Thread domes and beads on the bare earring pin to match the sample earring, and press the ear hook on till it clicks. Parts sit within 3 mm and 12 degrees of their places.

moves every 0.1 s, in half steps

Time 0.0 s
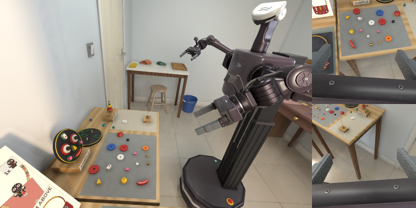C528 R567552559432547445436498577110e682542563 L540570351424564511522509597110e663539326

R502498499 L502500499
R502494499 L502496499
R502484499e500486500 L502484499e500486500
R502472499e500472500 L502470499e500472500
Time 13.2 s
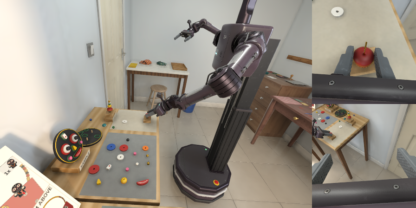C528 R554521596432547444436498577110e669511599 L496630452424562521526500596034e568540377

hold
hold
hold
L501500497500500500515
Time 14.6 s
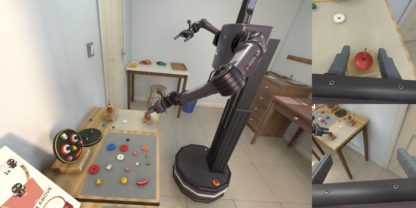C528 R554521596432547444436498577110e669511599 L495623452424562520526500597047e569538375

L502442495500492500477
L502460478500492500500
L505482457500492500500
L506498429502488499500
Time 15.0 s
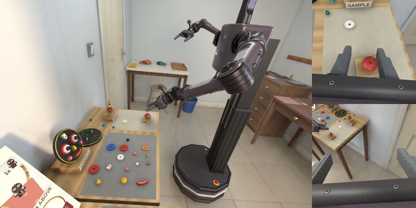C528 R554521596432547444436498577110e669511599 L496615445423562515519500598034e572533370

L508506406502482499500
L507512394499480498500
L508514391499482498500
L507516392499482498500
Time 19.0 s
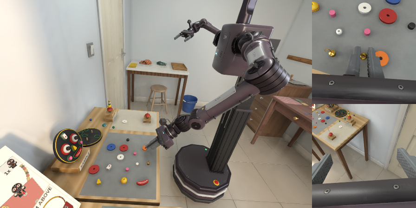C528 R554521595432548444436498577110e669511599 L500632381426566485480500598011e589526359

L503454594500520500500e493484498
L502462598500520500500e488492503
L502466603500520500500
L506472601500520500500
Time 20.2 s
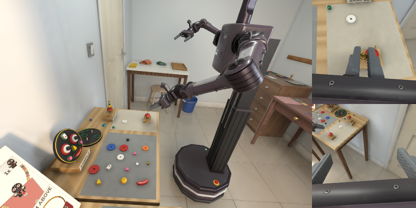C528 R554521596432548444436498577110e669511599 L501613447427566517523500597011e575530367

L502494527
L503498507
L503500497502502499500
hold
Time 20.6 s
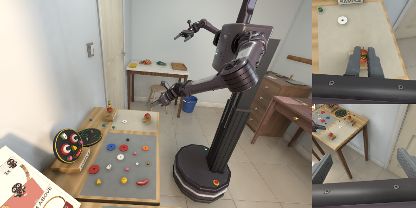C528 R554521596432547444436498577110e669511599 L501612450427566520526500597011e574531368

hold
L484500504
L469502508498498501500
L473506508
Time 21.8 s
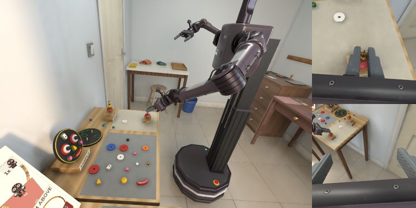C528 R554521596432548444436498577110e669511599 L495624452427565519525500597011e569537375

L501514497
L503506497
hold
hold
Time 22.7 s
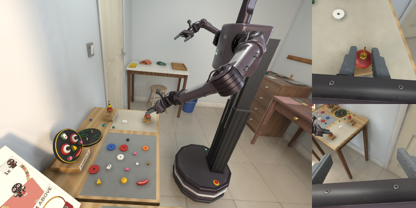C528 R554521596432547444436498577110e669511599 L495626452427565519525500597024e569538375

hold
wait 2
L501472497
L501446497e504474483
L500440489500498500500e505468481
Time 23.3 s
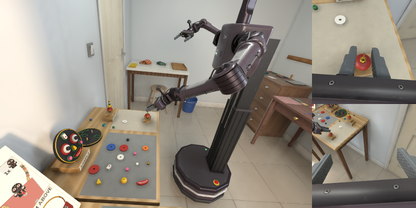C528 R554521596432547444436498577110e669511599 L495619452427565519525500597024e569535373

L497448477500496500512
L492464447501494502500
L488480415501492502500
L485492396501492502500
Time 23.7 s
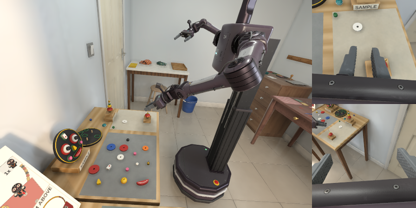C528 R554521596432547444436498577110e669511599 L493612438425565515520500598029e575529367

L485500392501492502500
L485506392501490502500
L483510393501490502500
L484512394501492502500
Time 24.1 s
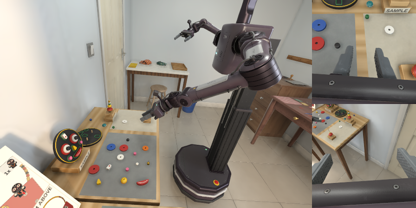C528 R554521595432547444436498577110e669511599 L489614414424564510513500599036e584525361

L486512394501492502500
L486514394501490502500
L486516394499490503500
L486518394499492503500
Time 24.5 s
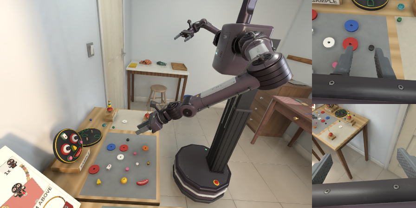C528 R554521595432548444436498577110e669511599 L486618391422563505506500600036e589523358

L484518394501492502500e500498500
L485518396501490502500e493500503
L485520396499490503500
L487524396499490503500
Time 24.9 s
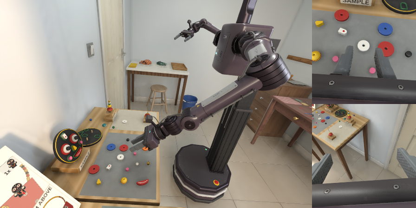C528 R554521595432548444436498577110e669511599 L482622367421562500499500600036e588523359

L487524396501490502500
L486526400501492502500
L488528406499492503500
L493530428498492501500
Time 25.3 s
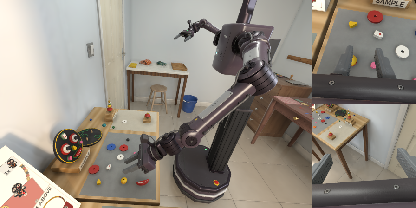C528 R554521595432548444436498577110e669511599 L478629346421561495493500600036e584530362

L493526451
L497514477
L502502495500498500500
hold
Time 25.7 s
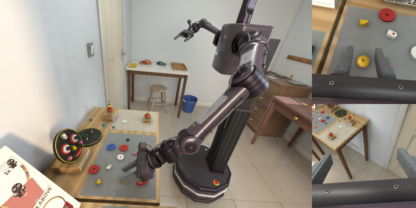C528 R554521595432548444436498577110e669511599 L477632341421561493492500600036e581534365

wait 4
L501498502
hold
hold
hold
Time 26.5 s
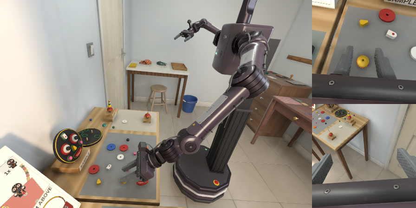C528 R554521595432548444436498577110e669511599 L477632341421561493491500600036e581534365

L501514502499500503500
L501530502
L501532502
L500524500
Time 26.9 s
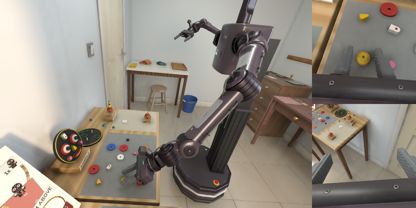C528 R554521595432548444436498577110e669511599 L477637341420560493491500600036e579539368

L503514501
L504508500
hold
hold
hold
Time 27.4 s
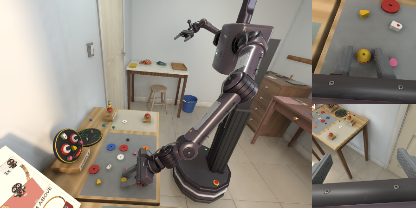C528 R554521595432548444436498577110e669511599 L477639342420560493491500600036e578542370

L500498500500500500464
hold
L503498501
hold
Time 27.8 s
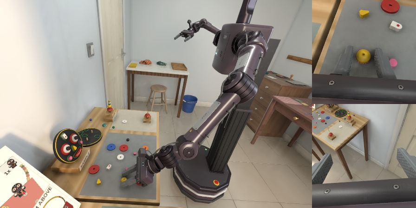C528 R554521595432548444436498577110e669511599 L477639342420560493491500600035e578542370

hold
hold
hold
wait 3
L502476510
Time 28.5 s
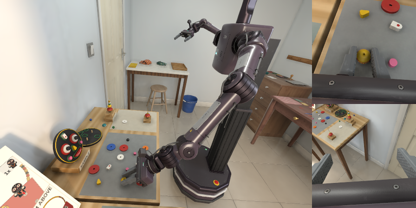C528 R554521595432548444436498577110e669511599 L477639342420560493491500600023e578542370

L504456526500504500500
L510450552500506500500
L513452581500508500500
L512454596500510500500e518454476
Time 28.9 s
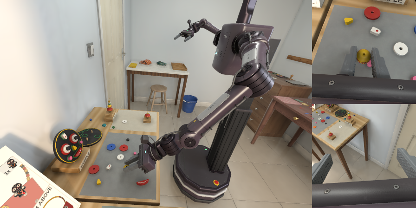C528 R554521595432548444436498577110e669511599 L479630353420560496495500600023e584531362

L511460599501510502500
L512466601500510500500
L515468602502510499500
L515470602502510499500
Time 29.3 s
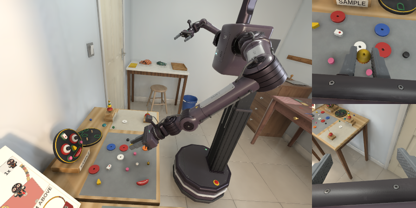C528 R554521595432548444436498577110e669511599 L481622375420560502503500600023e587524359

L515472602500510500500
L513472603500508500500
L513474603501508502500
L513476604501510502500
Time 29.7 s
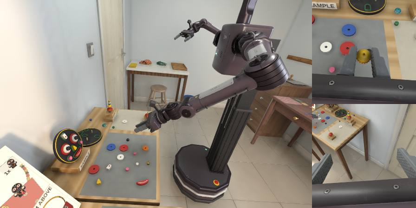C528 R554521595432548444436498577110e669511599 L484616398420560507509500600023e587524359

L513478604500510500500e477506511
L513480604500510500500e471504514
L515482604502510499500
L515484604502508499500
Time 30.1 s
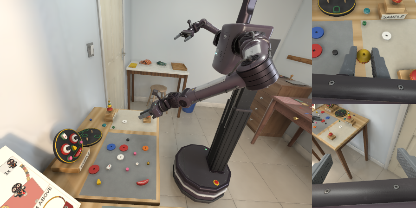C528 R554521596432548444436498577110e669511599 L487612422421560514517500599023e582525362

L515486604500508500500
L515492604500510500500
L512496596500510500500
L511506575
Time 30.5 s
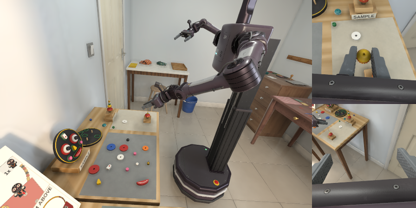C528 R554521596432548444436498577110e669511599 L490610444422560519524500597023e574530368

L509514550500504500500
L507510523
L504502505
hold
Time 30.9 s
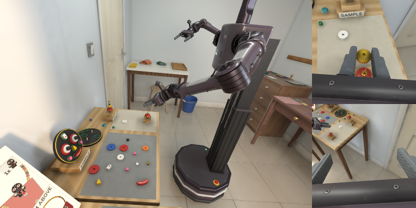C528 R554521596432548444436498577110e669511599 L491612452423560520525500597023e570533371

hold
hold
hold
L500500496
hold
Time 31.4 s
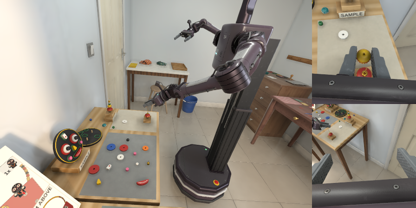C528 R554521596432547444436498577110e669511599 L491612451423560520525500597023e570533371

hold
hold
L520500501e499496498
L533504502501502502500e503496497
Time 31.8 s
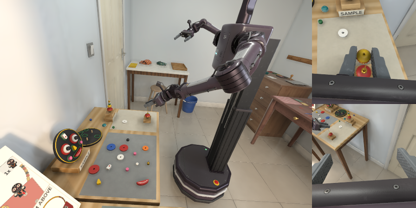C528 R554521596432548444436498577110e669511599 L493612452423560520526500597023e570533371

L526510500
L513516499
L504520500
L502524499
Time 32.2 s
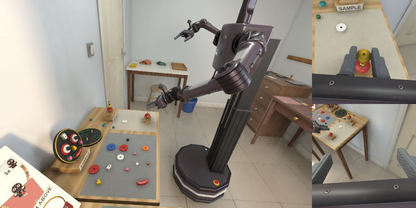C528 R554521596432547444436498577110e669511599 L496616452422559521526500597023e571534372

L502534499
L504540499
L503530497
L502518499
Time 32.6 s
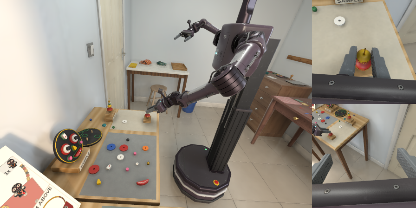C528 R554521596432548444436498577110e669511599 L496623452422559521526500597023e569538374

L502508499
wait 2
L501498497500500500514
L501500497500500500512
hold
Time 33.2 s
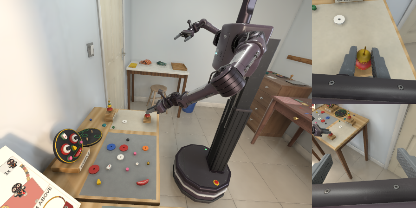C528 R554521596432547444436498577110e669511599 L496624452422560521526500597023e569538375

hold
hold
hold
hold
hold
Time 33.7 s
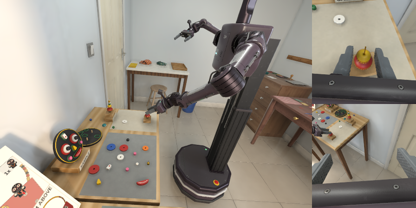C528 R554521596432547444436498577110e669511599 L496624452422560521526500597035e569539375

L502474499
L501454497
L496456495500498500500
L490470491500498500489
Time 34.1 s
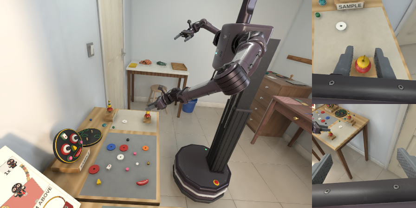C528 R554521596432547444436498577110e669511599 L495617452422560520525500597035e570535372

L466484479500498500500
L442498467502498499500
L425510459500496500500
L417516453500496500500
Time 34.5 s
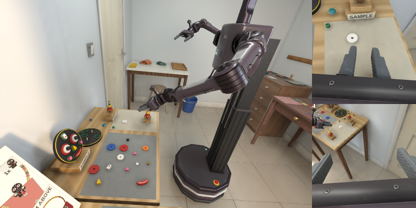C528 R554521596432548444436498577110e669511599 L481617444422560518523500597024e569534373

L414518452501496502500e475504523
L416520452501496502500e471506529
L417524453500496500500
L417526453500496500500
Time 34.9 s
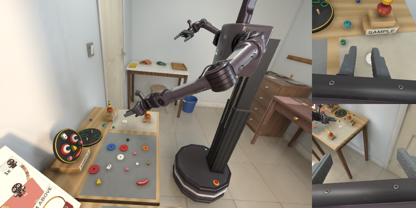C528 R554521596432548444436498577110e669511599 L461622434421559516520500598024e563536379

L420532454500496500500
L427534458501496502500
L446534468501496502500
L468530480
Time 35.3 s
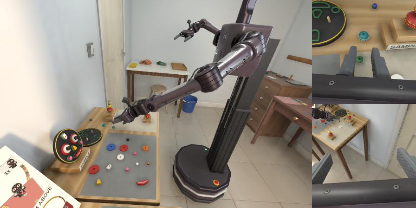C528 R554521596432548444436498577110e669511599 L446630426421559514517500598024e558542390

L487516490
hold
hold
hold
